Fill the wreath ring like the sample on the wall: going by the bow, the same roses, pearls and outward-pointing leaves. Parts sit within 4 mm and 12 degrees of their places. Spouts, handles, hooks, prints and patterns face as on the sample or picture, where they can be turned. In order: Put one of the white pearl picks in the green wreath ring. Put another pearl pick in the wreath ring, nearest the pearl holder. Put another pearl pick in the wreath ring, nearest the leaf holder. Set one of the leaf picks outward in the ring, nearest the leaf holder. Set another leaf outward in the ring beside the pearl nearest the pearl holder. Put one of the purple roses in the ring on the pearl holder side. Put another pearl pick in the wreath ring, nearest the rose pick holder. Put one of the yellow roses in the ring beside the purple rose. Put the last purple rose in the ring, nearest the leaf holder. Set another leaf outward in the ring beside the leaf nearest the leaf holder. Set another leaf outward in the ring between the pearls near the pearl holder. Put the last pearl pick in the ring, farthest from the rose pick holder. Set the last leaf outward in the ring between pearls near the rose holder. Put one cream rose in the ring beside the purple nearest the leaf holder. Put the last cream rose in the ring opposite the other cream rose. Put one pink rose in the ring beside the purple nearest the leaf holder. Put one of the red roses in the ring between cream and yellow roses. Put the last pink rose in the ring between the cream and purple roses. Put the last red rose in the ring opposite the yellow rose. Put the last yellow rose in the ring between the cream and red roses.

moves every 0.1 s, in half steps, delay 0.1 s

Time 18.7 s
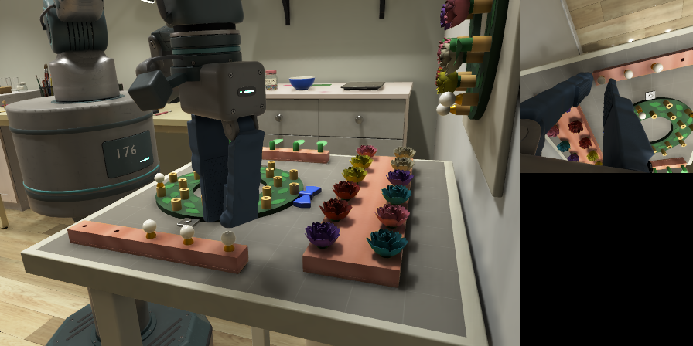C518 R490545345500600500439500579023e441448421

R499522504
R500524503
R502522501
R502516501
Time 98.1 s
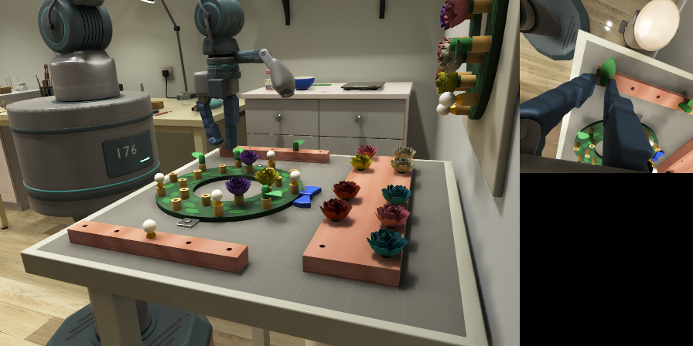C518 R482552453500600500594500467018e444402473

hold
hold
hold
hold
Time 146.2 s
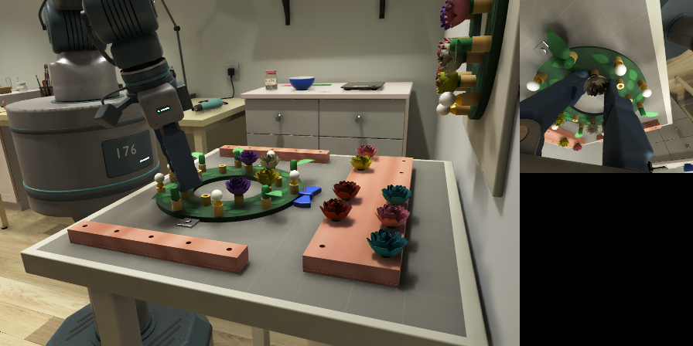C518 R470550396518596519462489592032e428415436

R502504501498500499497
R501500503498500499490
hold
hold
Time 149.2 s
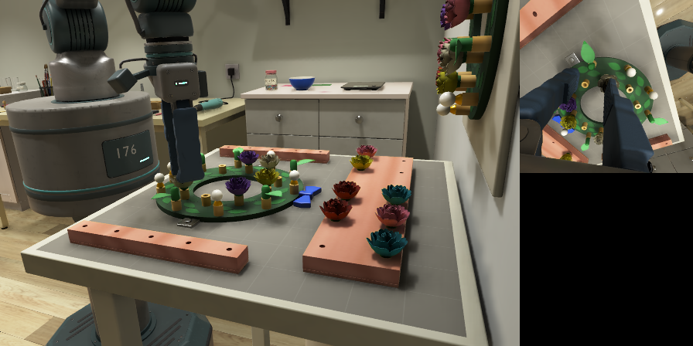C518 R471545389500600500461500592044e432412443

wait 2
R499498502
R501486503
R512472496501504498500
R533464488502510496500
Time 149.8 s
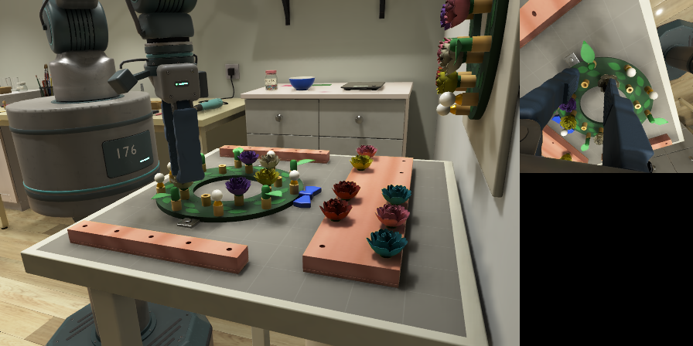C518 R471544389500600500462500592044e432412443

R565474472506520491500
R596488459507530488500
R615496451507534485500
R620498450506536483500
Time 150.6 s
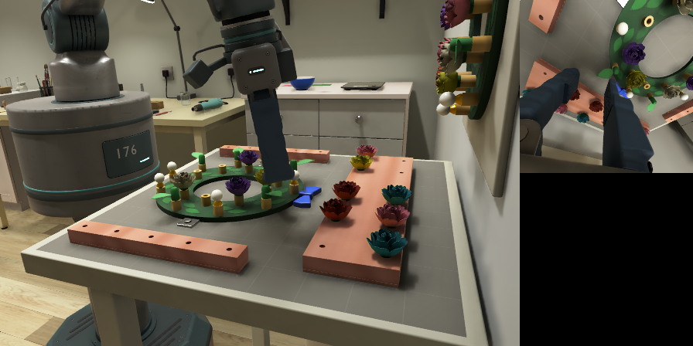C518 R512540371519598506504493600044e447435432

R615498450500536480500
R607502452498532482500
R585506462498526484500
R564510472498520488500
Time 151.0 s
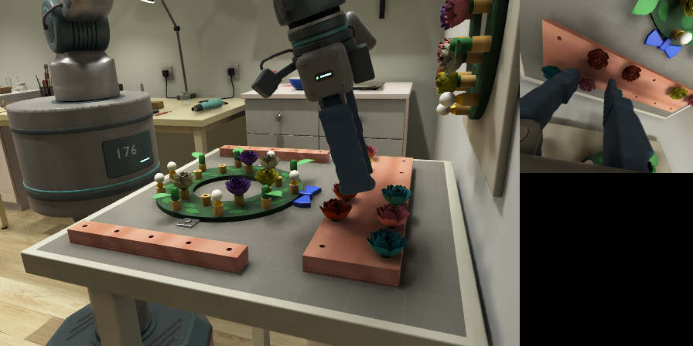C518 R535540360531595500527491596044e455454428

R536506483499514492500
R516506493
R504500498498502496500
R499500503
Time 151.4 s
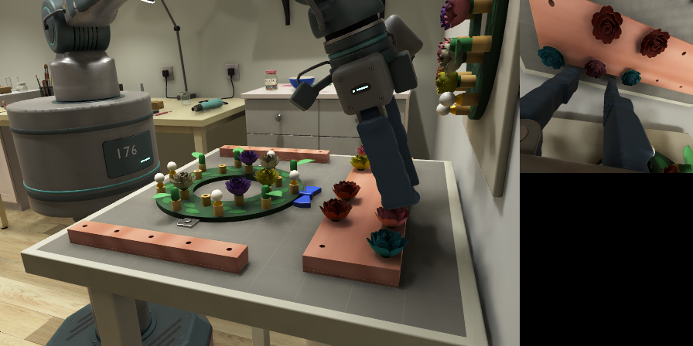C518 R542543357535594498534489593044e457462427

hold
hold
hold
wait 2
R496496506
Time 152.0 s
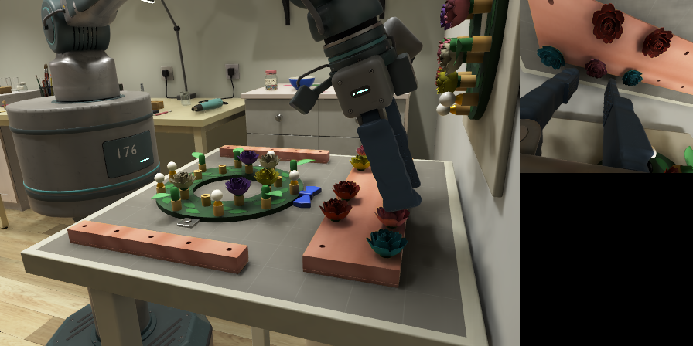C518 R542543356535593497534490593044e457461427

hold
hold
hold
R499506503
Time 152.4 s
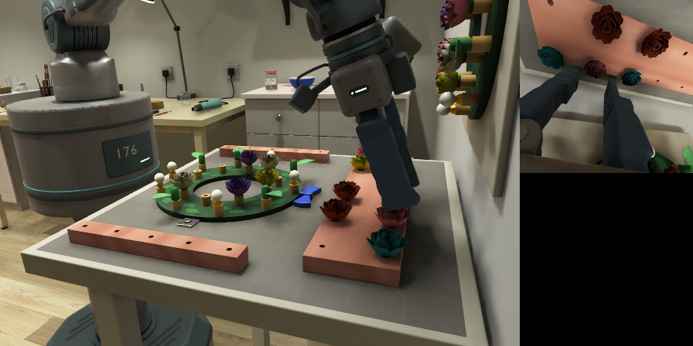C518 R542543357535593497534490593044e456460428

R501516502
R499524503
R499526503
R497522504
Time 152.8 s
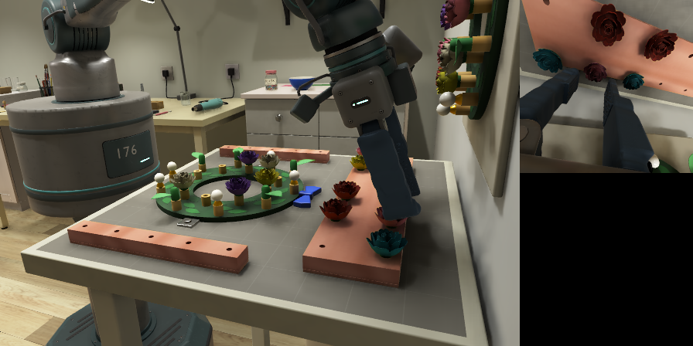C518 R542547357535594498534490593044e457464427

R496518502
R497510499
hold
hold
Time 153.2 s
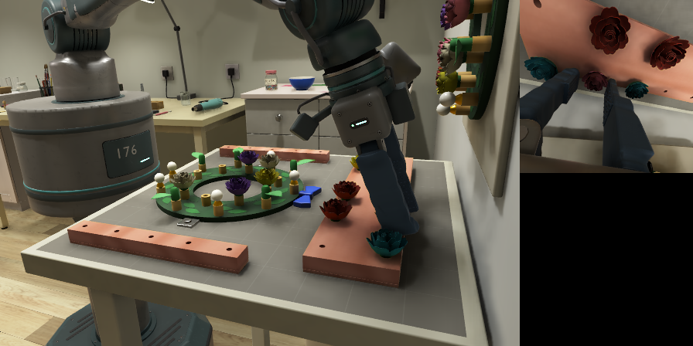C518 R542551356535593498534490593044e457467426

R497496504
R497498504500500500488
hold
hold
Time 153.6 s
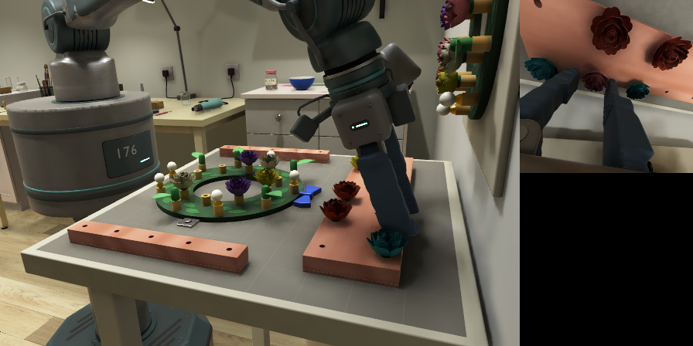C518 R542551356535593498534489593041e457467426

hold
R498498505500500500495
hold
hold
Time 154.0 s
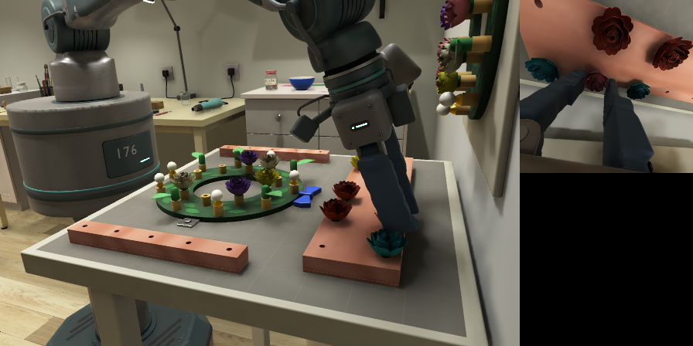C518 R542551356535594498534489593033e457467426

hold
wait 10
R497484504
R497468504
R495450507499506498500
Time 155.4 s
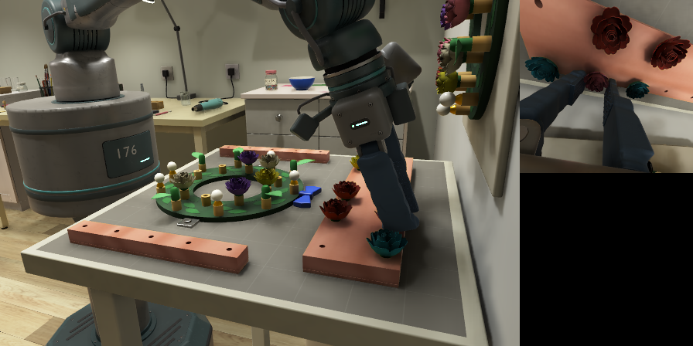C518 R542548356535594498534489593033e457465427

R488444512500514500500
R475452526498530501500
R461470537498548501500
R446482550500564500500
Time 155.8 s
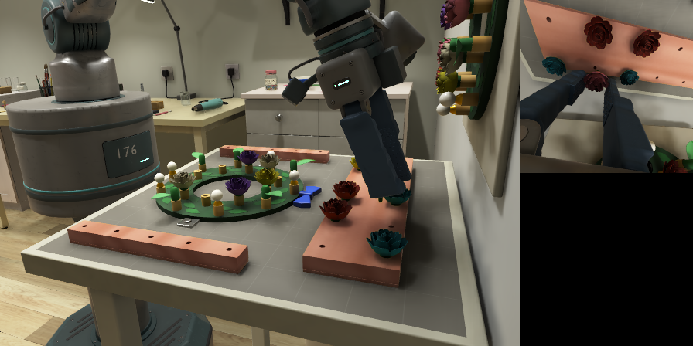C518 R537540360534593490553490584033e454445432

R439490555500574500500
R438496559500578500500
R438498559500576503500
R437498557501576503507
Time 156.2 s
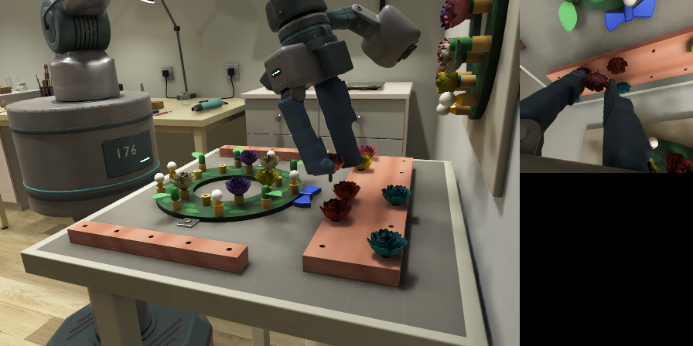C518 R525539371525593474589489545033e451426443

R437500557500578500500
R437498559500578500500
R434498560500580502500
R431498562500580502500
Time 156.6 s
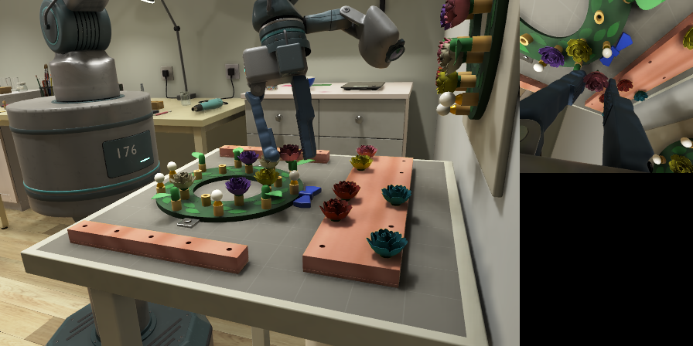C518 R512539383507593465599489491033e450418452

R431498563500582502500
R431498562501582502500
R431498563501582502500
R433498564501582502500
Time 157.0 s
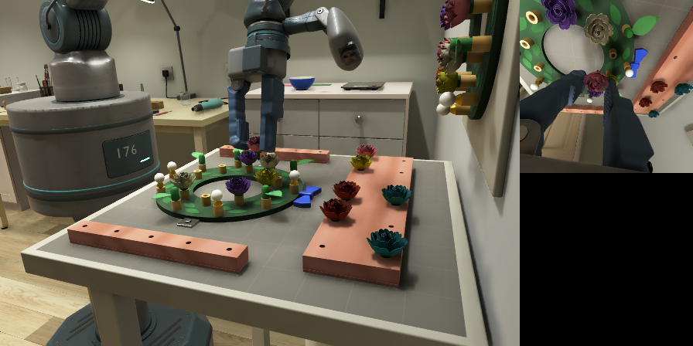C518 R498539396487593467578489439033e450413458

R433498566501582501500
R436502564502578501500
R439504560502574501500
R448510551501564503500
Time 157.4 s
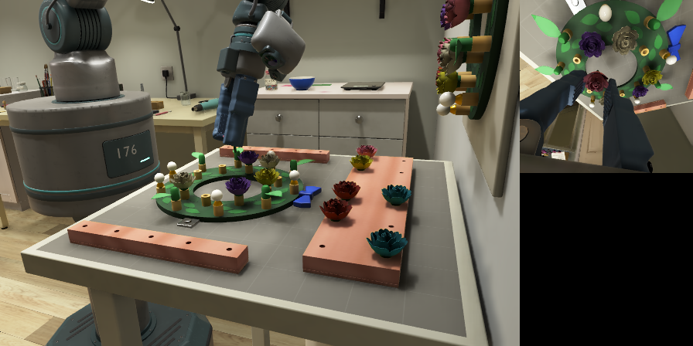C518 R485539408472594478534488407033e448411461

R459516541501550502500
R474516527502532502500
R487514515502516500500
R494508508502506500500
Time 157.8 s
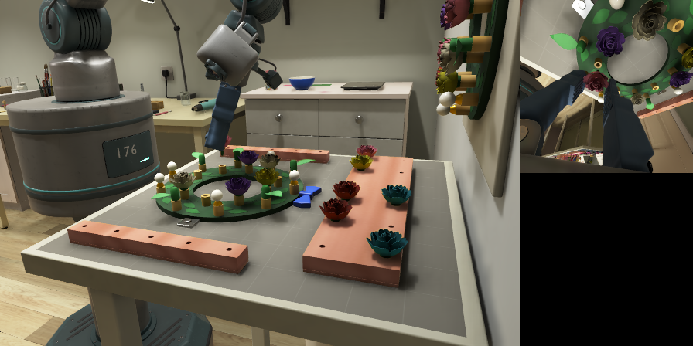C518 R479543414467593487509489401033e449412460

hold
hold
R500498500
hold
R500500500
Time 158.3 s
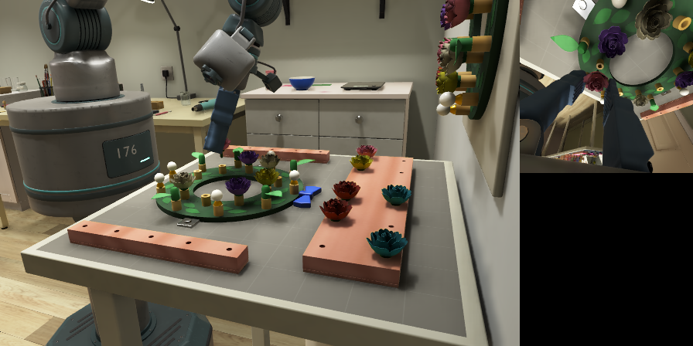C518 R479543415467593488509490401033e449412459

R500506500
R500514498
R500518498
R500518500
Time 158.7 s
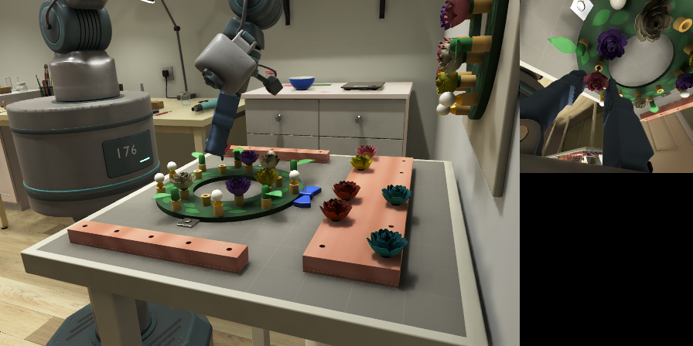C518 R479546414466593488509490401033e450414458

R498516502
R498512502
R498512502
R500512502
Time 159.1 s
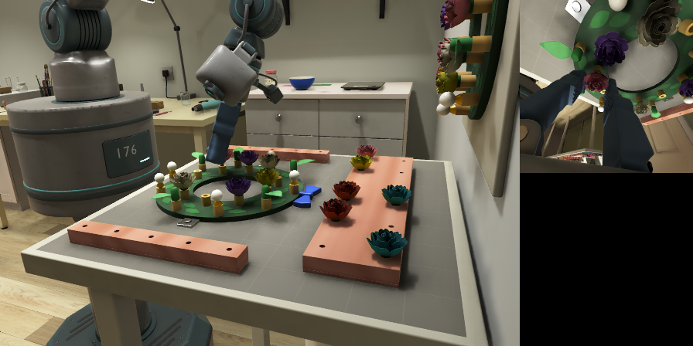C518 R479549414467593488509490401033e451415457

hold
hold
R498502502
hold
hold
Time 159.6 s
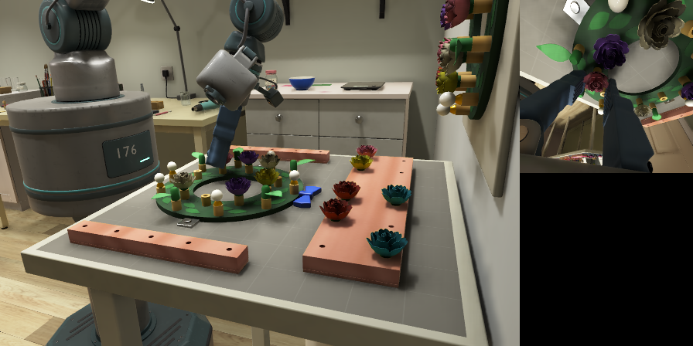C518 R479550414467593488509490401033e452416457

R498498502
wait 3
R500498502500500500511
hold
hold
R498498502
hold
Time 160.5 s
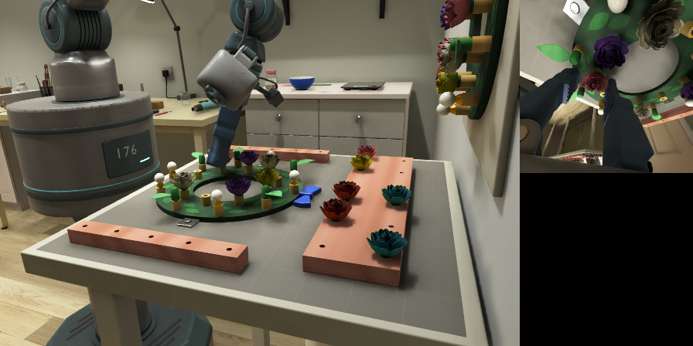C518 R479550414467593488509490401044e452416457

hold
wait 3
R500498500
hold
hold
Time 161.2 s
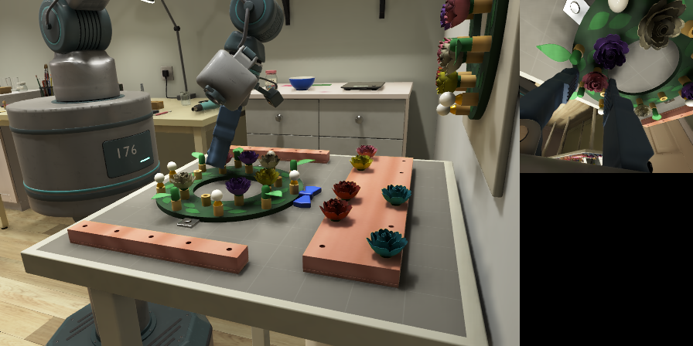C518 R479550414467593488509490401044e452416457

R498498500
hold
R498496500
R500486500
R500472496
R508458488500500498500
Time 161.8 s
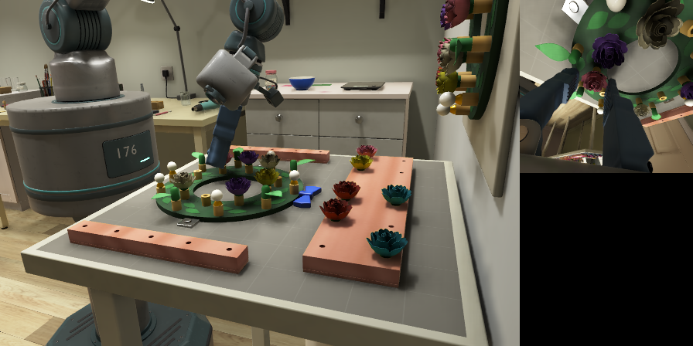C518 R480549413467593488509490401044e451415458

R520452480500500496500
R544466462500498492500
R564484443502496488500
R576498430502496484500
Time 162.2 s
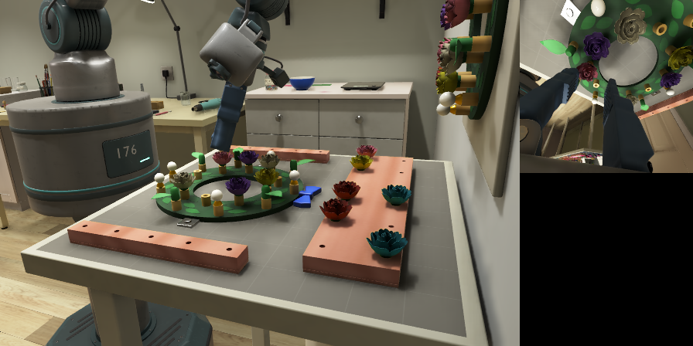C518 R486541407471595488509490401044e450415456

R581498425502496482500
R584498424502496482500
R584498425501496482500
R583500425501496480500
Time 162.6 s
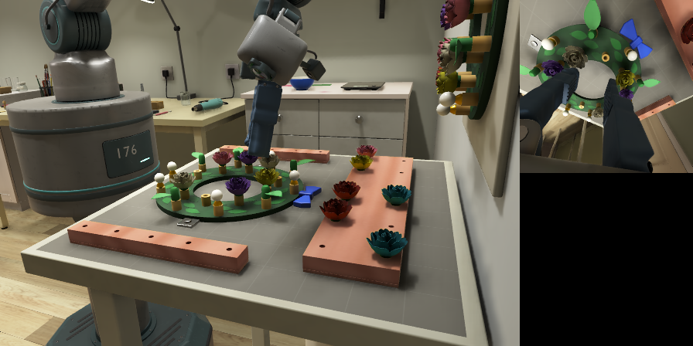C518 R503541392482598490511492401044e455426448

R582498426501494480500
R579500427501496482500
R575502433501496484500
R560508447501496486500
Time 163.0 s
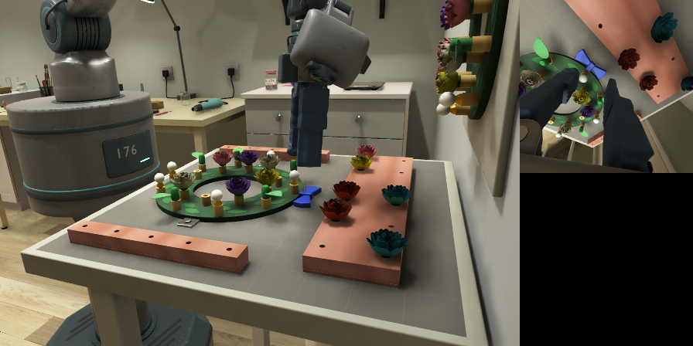C518 R520542376494599491513492401044e459442439

R544510462499498488500
R526510478
R513506491498500496500
R504502498
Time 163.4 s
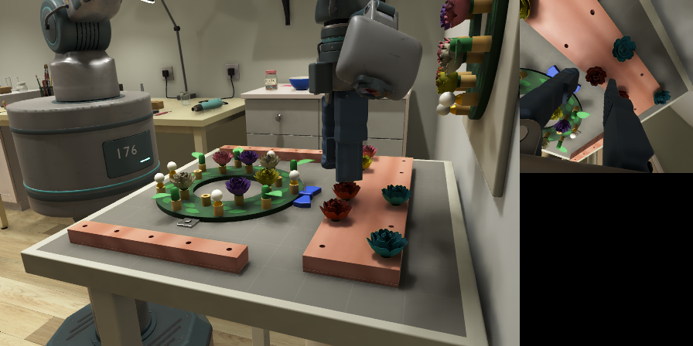C518 R528544369500600492513492401044e461451436

R500500502
hold
hold
hold
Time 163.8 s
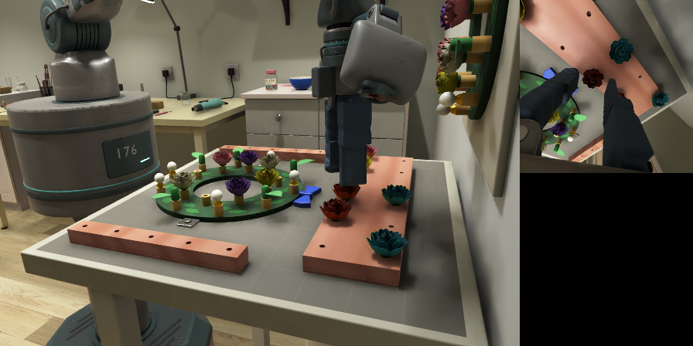C518 R529544368501600492513491401044e461451436

hold
hold
R498496504
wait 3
R500504504
R500514504
